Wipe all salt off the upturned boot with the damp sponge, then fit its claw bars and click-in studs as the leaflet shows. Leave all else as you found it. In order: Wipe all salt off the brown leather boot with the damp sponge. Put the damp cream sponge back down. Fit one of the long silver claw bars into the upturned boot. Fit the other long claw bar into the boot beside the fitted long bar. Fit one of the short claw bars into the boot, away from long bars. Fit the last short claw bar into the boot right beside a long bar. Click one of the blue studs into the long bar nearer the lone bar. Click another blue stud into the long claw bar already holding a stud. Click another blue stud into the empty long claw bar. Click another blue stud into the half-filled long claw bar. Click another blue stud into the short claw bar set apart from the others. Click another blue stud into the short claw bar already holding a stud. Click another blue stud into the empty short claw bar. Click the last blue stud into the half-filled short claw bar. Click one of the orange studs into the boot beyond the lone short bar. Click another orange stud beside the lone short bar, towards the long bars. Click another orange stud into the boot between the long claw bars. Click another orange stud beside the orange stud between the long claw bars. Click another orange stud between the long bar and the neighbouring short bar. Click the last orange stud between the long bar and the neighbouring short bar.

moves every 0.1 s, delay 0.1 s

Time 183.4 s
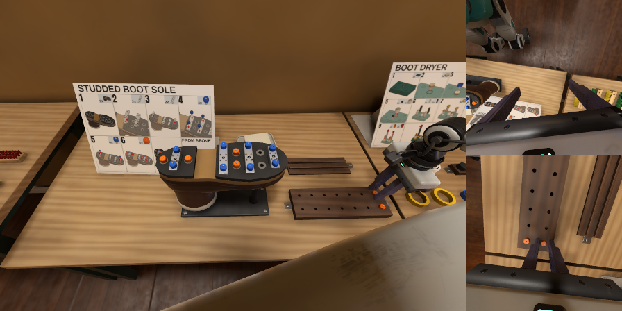C552 R614637322500600500496500600014e637534260 L389554271500600500405500468128e380493197 E482552

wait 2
R500498500
R500487500
R498474500
R492463500
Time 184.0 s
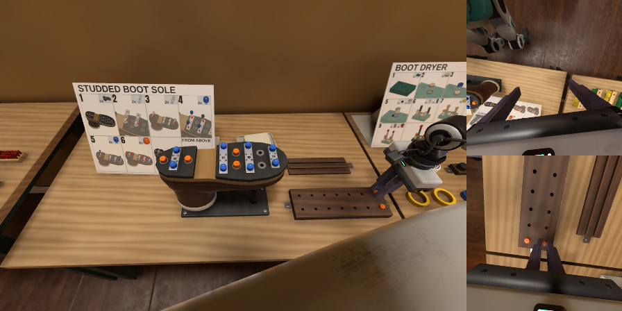C552 R614636322500600500496500600013e638533259 L389554271500600500405500468128e380493197 E482552

R485457500
R474459500
R465463500
R461466500499500500500
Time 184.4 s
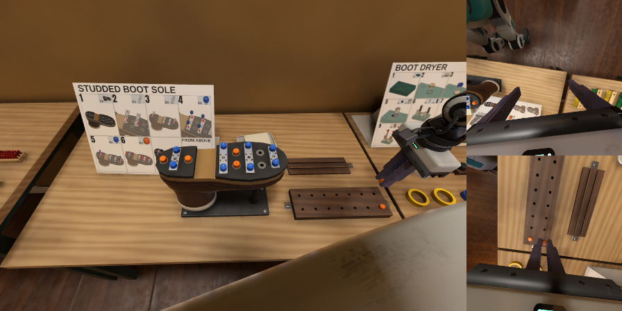C552 R607617322500600501496499600013e638533255 L389554271500600500405500468128e380493197 E482552

R461467500
R460468500
R460468500
R461467500
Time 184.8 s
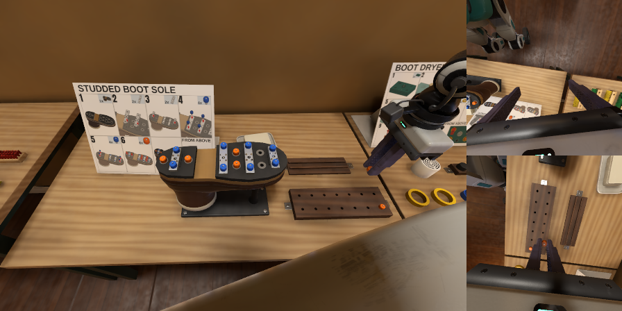C552 R590602322500600501496499600013e637532264 L389554271500600500405500468128e380493197 E482552

R460467501
R460469501
R459470500
R457473500e479485537
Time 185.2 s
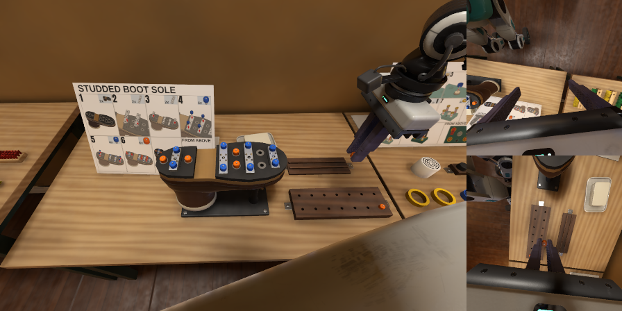C552 R572587322500600500496500600013e632530278 L389554271500600500405500468128e380493197 E482552

R454478500e475482538
R452483501e471484538
R450488500e467486537
R449493500e463486535
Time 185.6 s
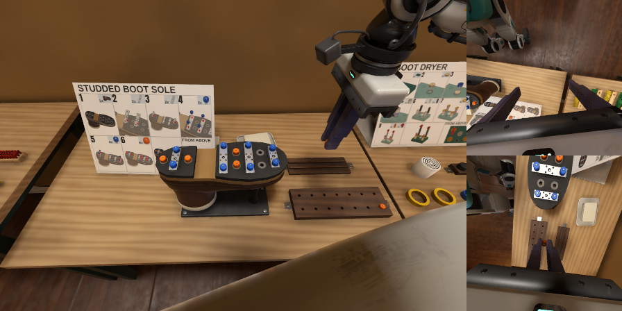C552 R552577322501600500496500600013e620523295 L389554271500600500405500468128e380493197 E482552

R449497501e462486531
R450500500
R453502500
R464507501
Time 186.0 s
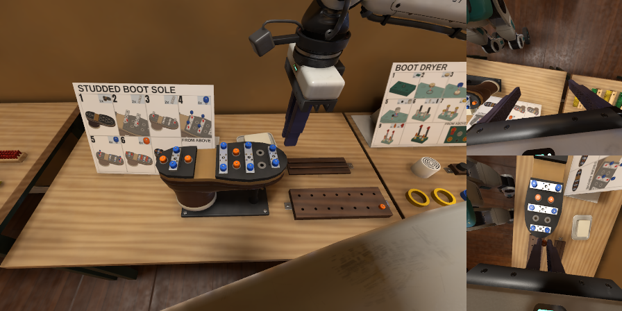C552 R532575322501600500496500600013e602517310 L389554271500600500405500468128e380493197 E482552

R477513500
R489514500
R497511500
R500505500
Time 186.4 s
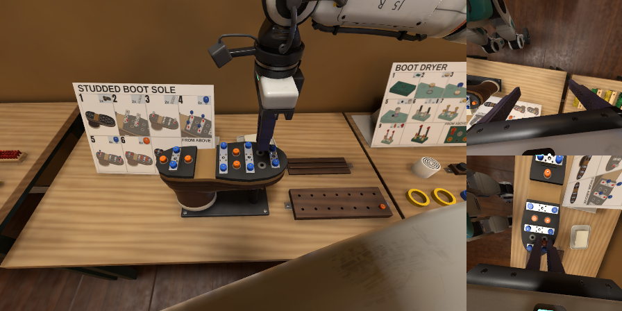C552 R517580322500600500497500600013e592517315 L389554271500600500405500468128e380493197 E482552

hold
hold
R500507500
R500513500
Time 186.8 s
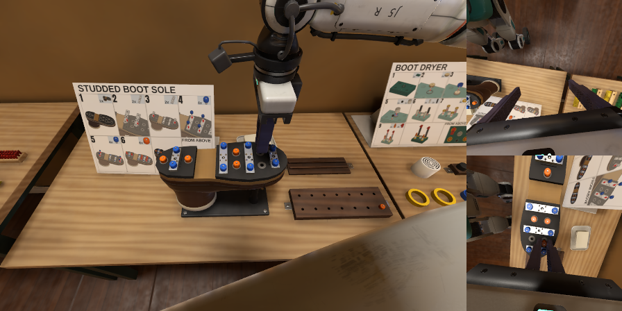C552 R517581322500600500496500600013e592518316 L389554271500600500405500468128e380493197 E482552

R500514500
R500513500
R500511500
R500514500
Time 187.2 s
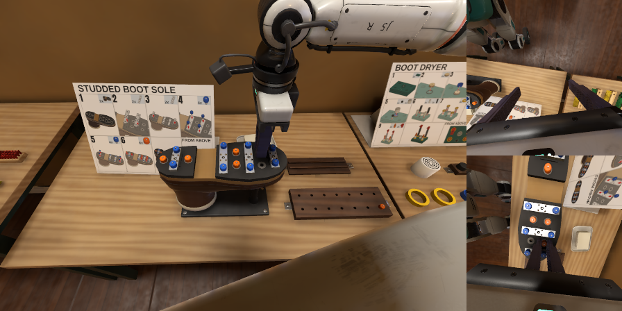C552 R517586322500600501496499600013e592520316 L389554271500600500405500468128e380493197 E482552

R500515500
hold
hold
R500509500
R500504500
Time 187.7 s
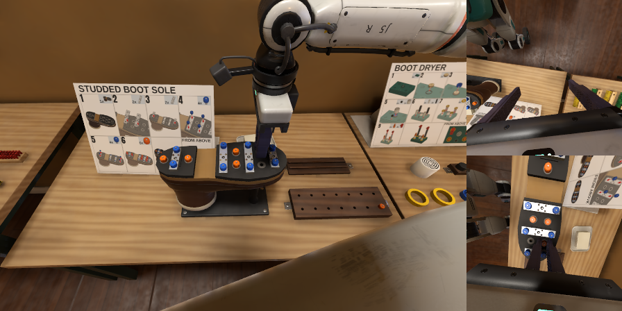C552 R517586323500600501496499600013e592521317 L389554271500600500405500468128e380493197 E482552

R500501500
R500499500500500500510
R499499500500500500509
hold
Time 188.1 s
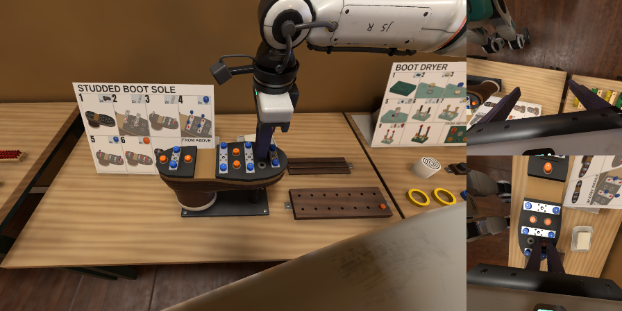C552 R517586322500600500496500600013e592520316 L389554271500600500405500468128e380493197 E482552

hold
R500499500
hold
hold
hold
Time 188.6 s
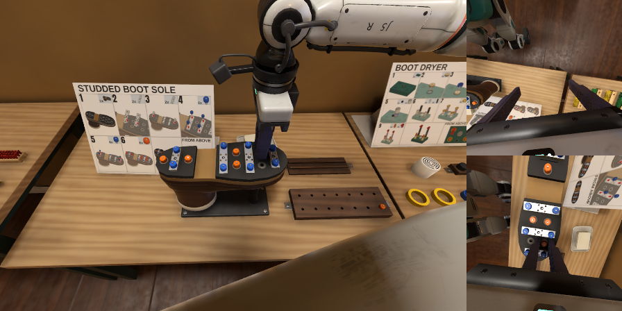C552 R517585322500600500496500600022e592520316 L389554271500600500405500468128e380493197 E482552

R501488500
R504478499
R513481498
R526489497e524497487
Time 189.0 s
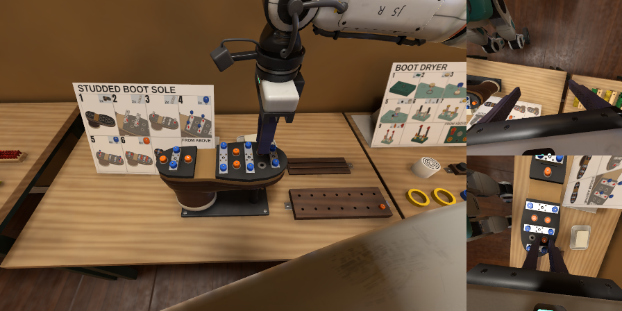C552 R519579322500600500496500600022e593518315 L389554271500600500405500468128e380493197 E482552

R539496496e536500479
R549500494
R553501493
R554503493500500500505
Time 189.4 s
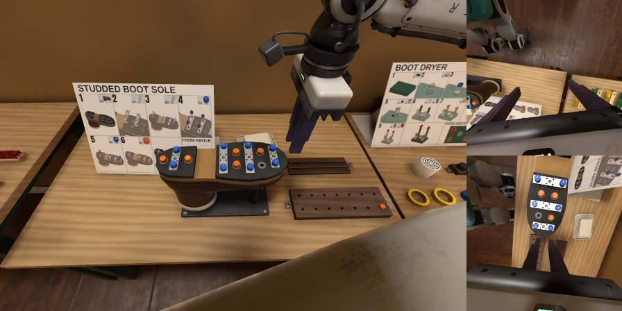C552 R534578320500600500496500600022e608519306 L389554271500600500405500468128e380493197 E482552

R553508494
R552513494
R550518494
R549523494
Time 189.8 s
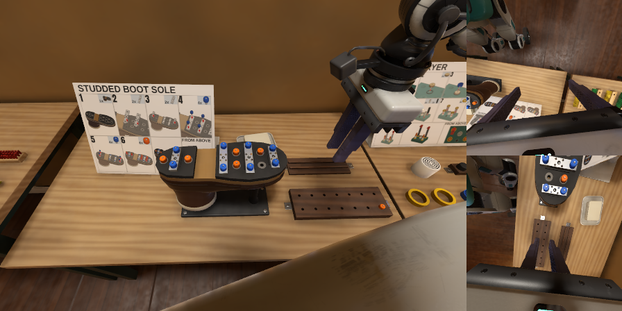C552 R561582317499600501496499600027e626526287 L389554271500600500405500468128e380493197 E482552

R547527494
R545529494
R544530495e510510457
R544531495e507508460
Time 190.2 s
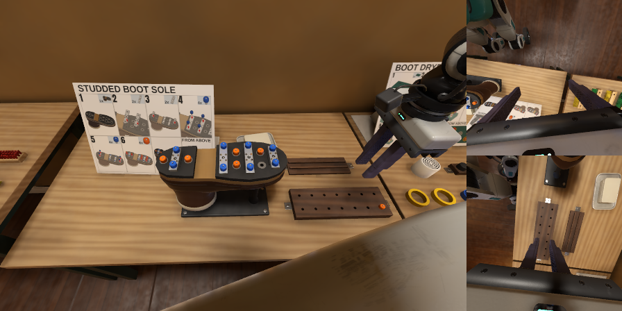C552 R582594315499600500496500600027e636532266 L389554271500600500405500468128e380493197 E482552

R544530495e504506463
R544531494500500499500e502503468
R542532495e501501473
R540535495e500499479
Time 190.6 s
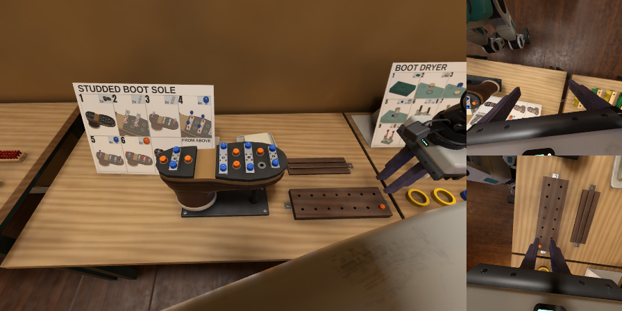C552 R601608312500600500496500600027e639535249 L389554271500600500405500468128e380493197 E482552

R532541497e500499489
R522545498e500499500
R512543499e500499509
R505537499e500499512
